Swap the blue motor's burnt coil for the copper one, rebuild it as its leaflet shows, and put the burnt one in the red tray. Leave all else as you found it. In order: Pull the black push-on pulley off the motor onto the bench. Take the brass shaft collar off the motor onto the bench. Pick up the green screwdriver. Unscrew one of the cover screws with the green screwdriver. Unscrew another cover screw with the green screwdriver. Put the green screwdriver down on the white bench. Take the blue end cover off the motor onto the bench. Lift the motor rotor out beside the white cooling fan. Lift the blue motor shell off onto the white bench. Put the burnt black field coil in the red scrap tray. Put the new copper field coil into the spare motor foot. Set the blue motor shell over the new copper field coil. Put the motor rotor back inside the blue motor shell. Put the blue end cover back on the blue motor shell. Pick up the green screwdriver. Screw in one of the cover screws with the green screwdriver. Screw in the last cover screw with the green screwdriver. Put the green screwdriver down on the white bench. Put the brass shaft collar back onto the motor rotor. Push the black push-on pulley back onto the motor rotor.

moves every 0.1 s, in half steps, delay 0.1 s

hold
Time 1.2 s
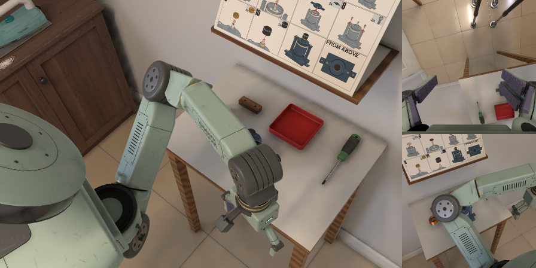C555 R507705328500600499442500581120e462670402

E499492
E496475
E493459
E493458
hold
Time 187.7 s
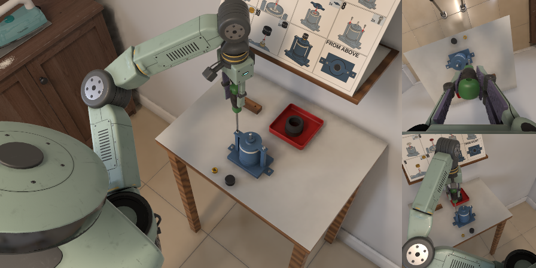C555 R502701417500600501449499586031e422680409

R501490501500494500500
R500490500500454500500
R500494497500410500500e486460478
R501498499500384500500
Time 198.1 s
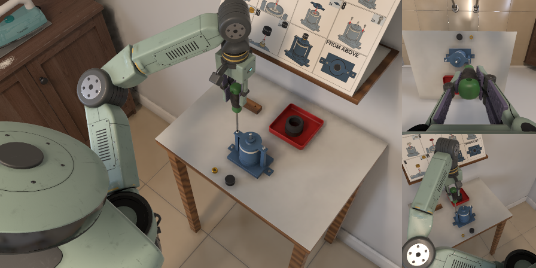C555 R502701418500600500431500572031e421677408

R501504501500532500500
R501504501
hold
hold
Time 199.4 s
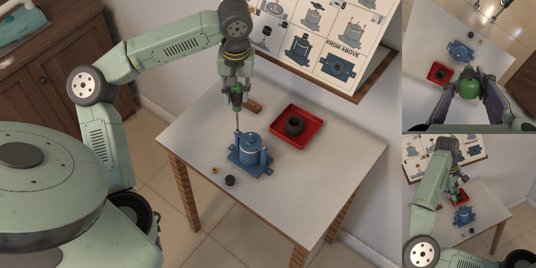C555 R502700417499600500400499507031e419668402

R500500500499380499500e499502501
R499500501499384499500e500506503
R499500501501382499500e497496497
R500500500500382500500e499496499
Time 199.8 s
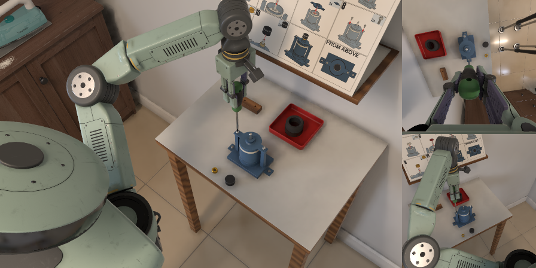C555 R502700418500600499437499422031e418668402

R500498500500382500500e500500500
R500500500500380500500e499500499
R500500500501380499500e499500499
R499498499501380499500e498506504
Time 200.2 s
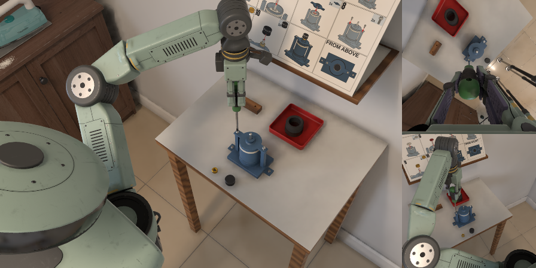C555 R502700418500600499517499402031e418668402

R499498499500380500500e499502501
R500500500500384500500e499498499
R500500500500380500500e501502501
R500500500501382499500e500504503
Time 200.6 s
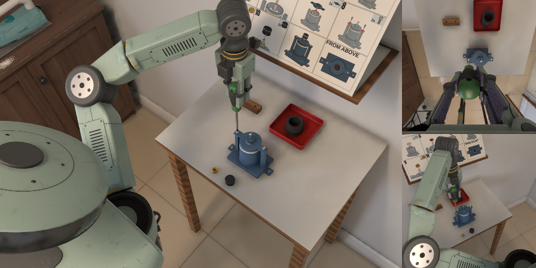C555 R502699418500600500586500448031e418668402

R500500500501380499500e499498499
R500500500500380500500e499498499
R500500500500390500500e499492493
R500504500500428500500
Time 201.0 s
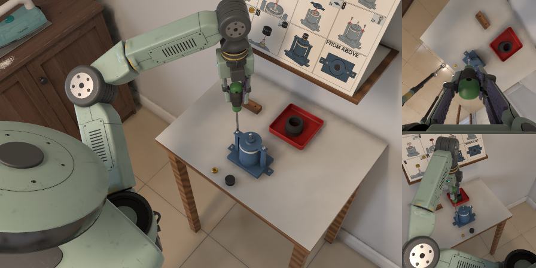C555 R502699418500600500595500531031e418668402

R500506500
R499508499
R500510500500508500500
R500506500499546499500
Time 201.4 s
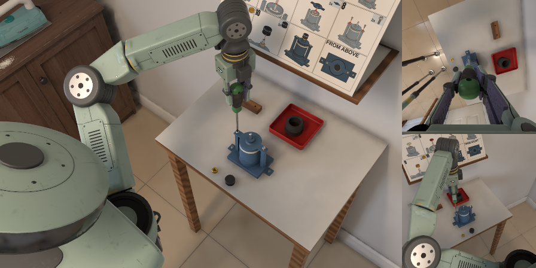C555 R502701418500600501587500550031e417667401

R500504500499590501500
R501504501499614501500e510538526
R501504501499618501500
R500504500497618500500
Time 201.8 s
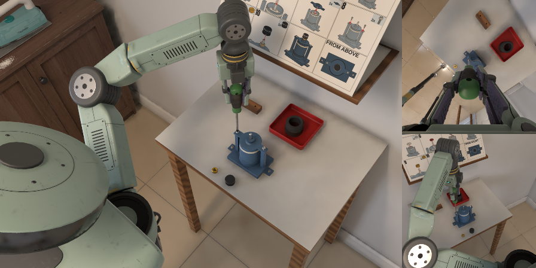C555 R502701418500600501600500499031e419673405

R500504500497620500500e505524512
R500504500499620501500e500506503
R500504500499622501500e499502501
R500504500499622501500e499498499
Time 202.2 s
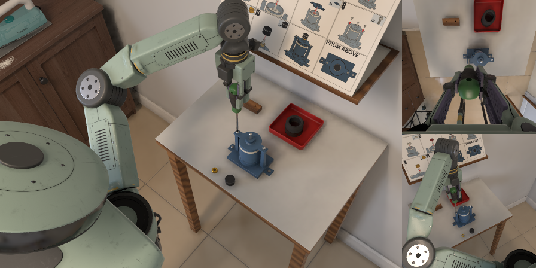C555 R502701418500600500566500425031e420677408

R500504500499622501500e500502500
R500504500499620501500e501504501
R500504500499622501500e501502501
R500504500499620501500e503506503
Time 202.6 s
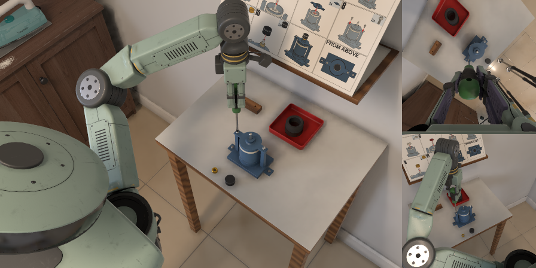C555 R502701418500600500475500403031e420677408

R500504500499620501500e501500501
R501504501499622501500e501496499
R500504503499620501500e500500500
R501504501500622503500e500500500
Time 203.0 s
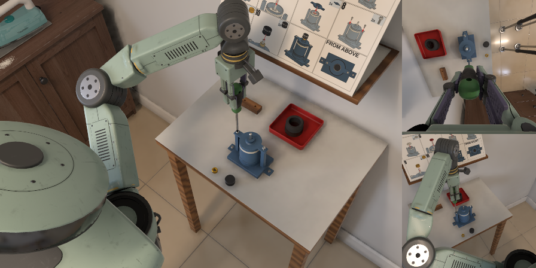C555 R502701418500600500411500455031e420677408

R501504501501622501500e503506503
R500504500501620501500e500500500
R501504501500620500500e501504501
R501504501500620500500e499502501
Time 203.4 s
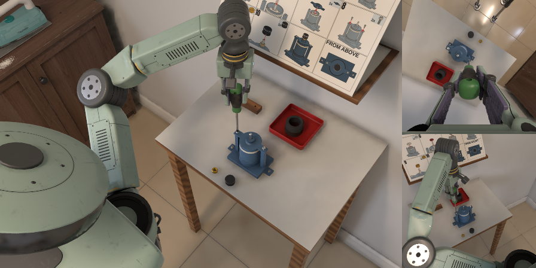C555 R502701418500600500407500538031e420677408

R501504501500614500500
R500504500500572500500
R501504501500530500500
hold
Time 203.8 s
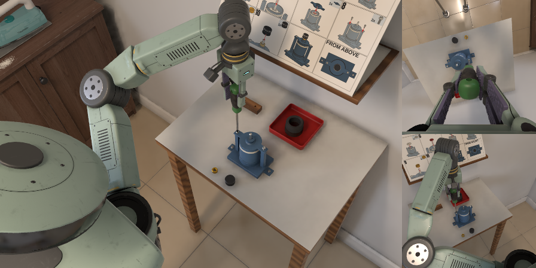C555 R502701418499600500447500585031e422680409

hold
R500496500
R500490500501492499500
R501490499501456499500e492474485
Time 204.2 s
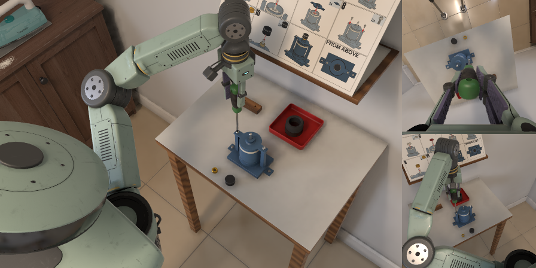C555 R502701418500600500449500586031e422679409

R501494499500418500500e488460478
R500498500500396500500
R500498500501392499500
R500500500501390499500
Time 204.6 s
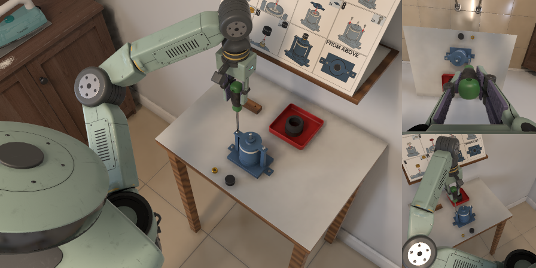C555 R502700418499600500410499544031e419671404

R500500500499390499500e494480487
R500500500499392499500e499500499
R499500501501390499500e499500499
R499498501501390499500e499502501
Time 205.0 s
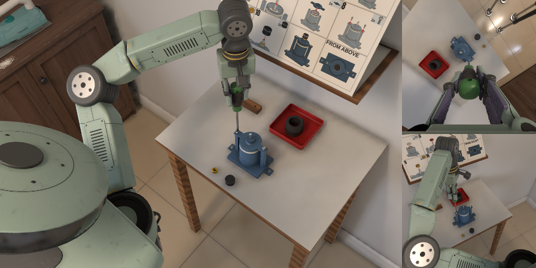C555 R502700418500600499406499467031e419668402

R500498500500392500500e499498499
R500500500500392500500e500498500
R500500500500392500500e499502501
R500498500501392499500e497498497
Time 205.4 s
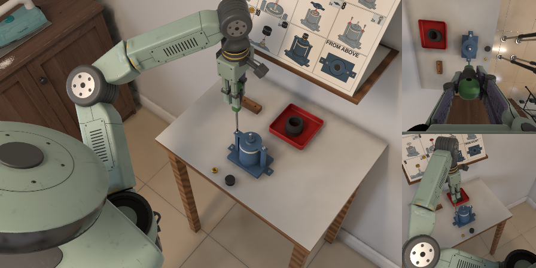C555 R502700418500600499448499414031e419668402

R500500500501390499500e497502500
R500500500500392500500e498506504
R500500500500398500500e499504501
R499504501500434500500
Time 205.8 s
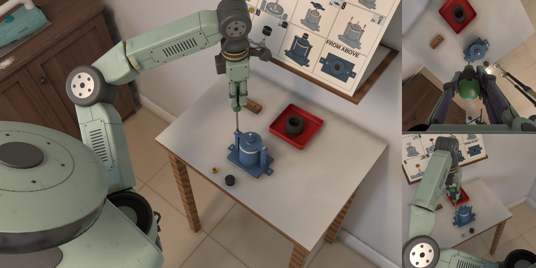C555 R502700418500600500533499406031e418669403

R500508500
R500508500
R500508500500508500500
R499506499500546500500
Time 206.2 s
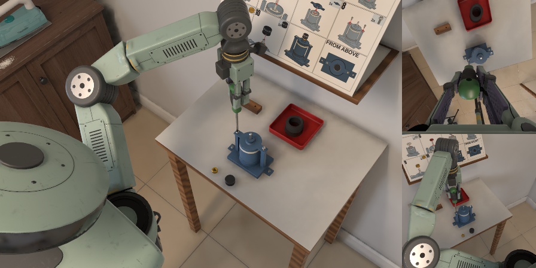C555 R502701418500600500551500414031e418669402

R500504500500590500500e507530520
R501504501499614501500
R501504501499612501500
R500504500500572500500
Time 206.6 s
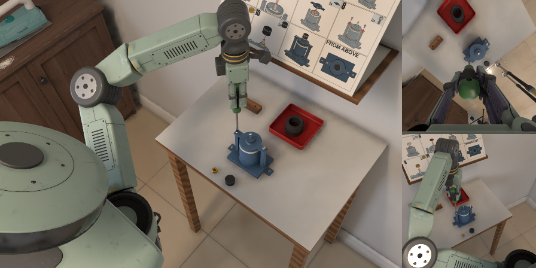C555 R502701418500600500490500401031e420676407

R500504500500528500500
hold
R501504501500502500500
hold
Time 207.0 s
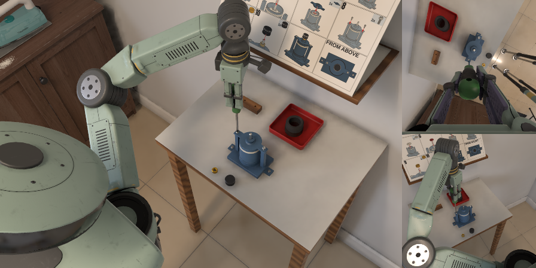C555 R502701418500600500469500405031e421677408

R500504500500510500500
R500504500500550500500e497496497
R500504500500594500500e501502501
R501504501499616501500e500500500
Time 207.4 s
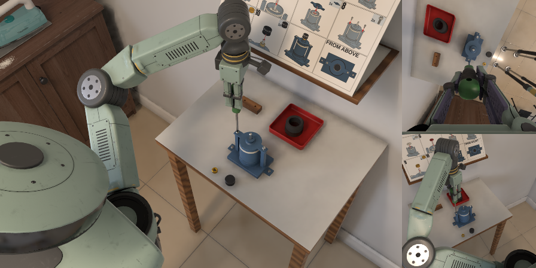C555 R502701418500600500456500410031e420677408

R501504501499620501500e503502503
R500504500499624501500e501502501
R501504499500616500500e496494496
R501504499500578500500e493488493
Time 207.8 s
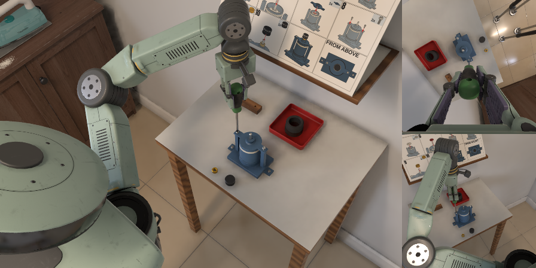C555 R502701418500600499404500472031e421677408

R501504501500534500500
hold
hold
R501490499500500500500
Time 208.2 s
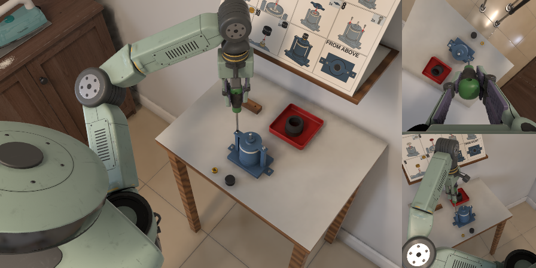C555 R502701418500600499400500504031e420676407

R501478499500494500500
R500470494501480499500
R498474489501462499500
R500488482500434500500
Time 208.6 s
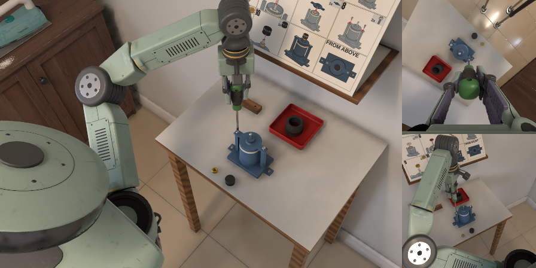C555 R502698417500600500400500498031e421673406

R499496474500408500500
R500500470500396500500e487474479
R500498470500390500500e495494494
R504500472500386500500e501504501
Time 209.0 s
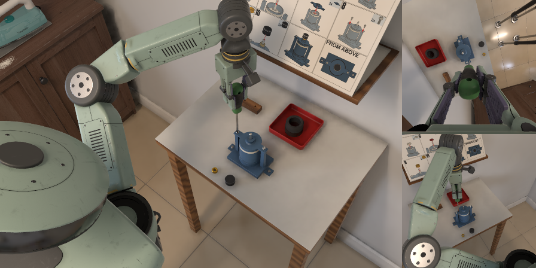C555 R502696411500600500425500434031e418667401

R507500472500390500500e503498500
R511498474500390500500e508500503
R515498478501386499500e512502505
R520500480501386499500e517504507
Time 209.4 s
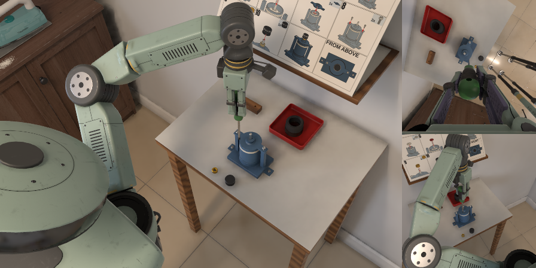C555 R504696406500600500495500400031e420667402

R522500480499388499500e520500504
R522500483499388499500e522504507
R523502487500390500500e521502505
R525502491501388499500e522500504
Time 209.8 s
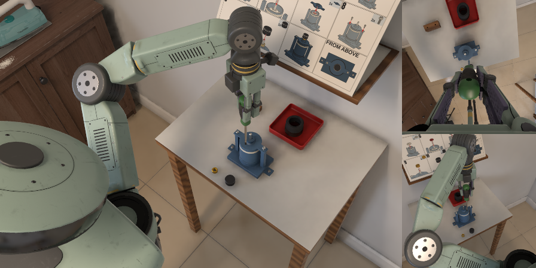C555 R508696402500600499568499427031e425667403

R526502493501386499500e525500504
R526502496500390500500e524504506
R527504500499388499500e525502504
R528504502500388497500e524502503
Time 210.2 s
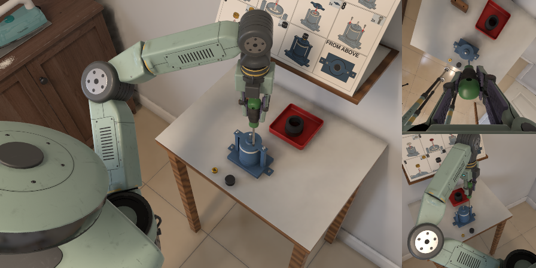C555 R514697401500600500600500500031e430667404

R527504503501394499500e525508507
R521504503500412500500e521502503
R515504502500434500500e512490495
R508500500501464499500e502488493
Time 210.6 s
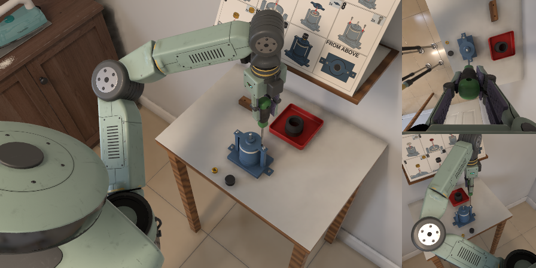C555 R519698402500600500580500559031e434668404

hold
hold
hold
R500502500
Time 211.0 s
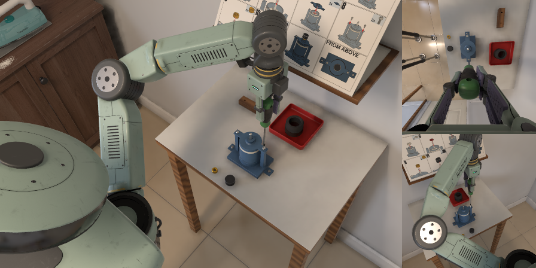C555 R520698402501600501570499571031e434666404

R503506500
R503510500
R500510500
R500510500
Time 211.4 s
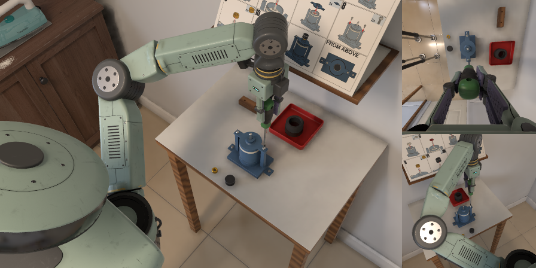C555 R520699402501600501570499571031e434667404

R500510500500508500500
R501508501500548500500
R501506501500594500500
R503506503500618500500
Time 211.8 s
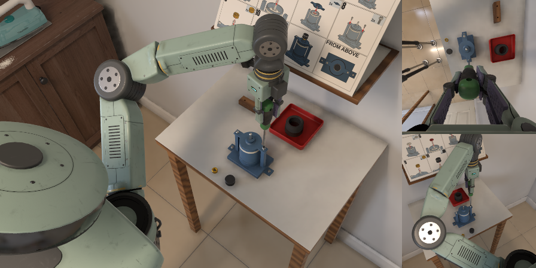C555 R520700402500600500589500545031e435671406

R504504502500624500500
R503504500500624500500e513532515
R503504500499624499500e508520509
R503504500499624499500e501510504
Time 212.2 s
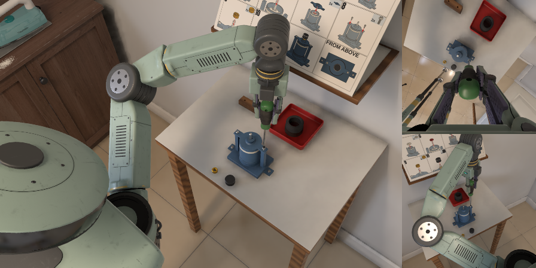C555 R520700402500600500595500469031e439676409

R503504500499624499500e497498500
R503504500499624499500e500504503
R503504500499626499500e500504503
R503504500500624500500e496496498
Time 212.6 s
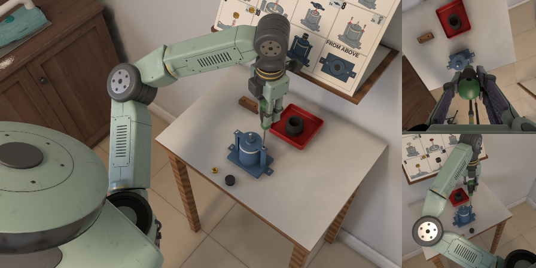C555 R520700402499600500536500407031e439677410

R501504499500622500500e499504501
R501504499499624499500e496504501
R500504500499624499500e500506503
R500504500499622499500e497504503
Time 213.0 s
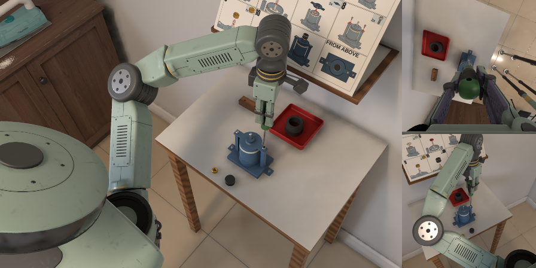C555 R520700402499600500441499419031e439677410

R500504500500624500500e494498500
R500504500500624500500e499502501
R500504500500624500500e496504501
R500504503500622500500e493498498
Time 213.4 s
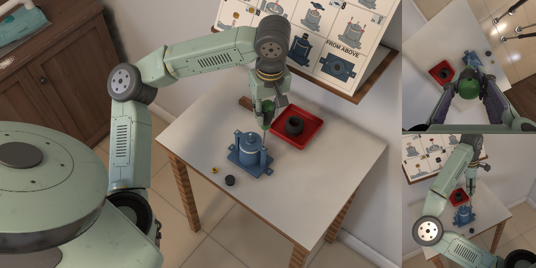C555 R520700401499600500401499484031e439677410

R500504503500622500500e494504503
R500504503500624500500e494504503
R500504503500622500500e493498498
R500504503500622500500e496504501
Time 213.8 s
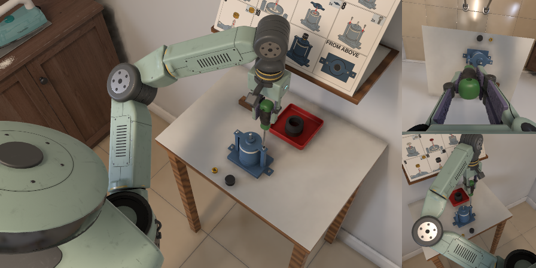C555 R520700402499600500425499566031e439677410

R500504503500616500500
R501504501501576499500
R501504501501530499500
hold
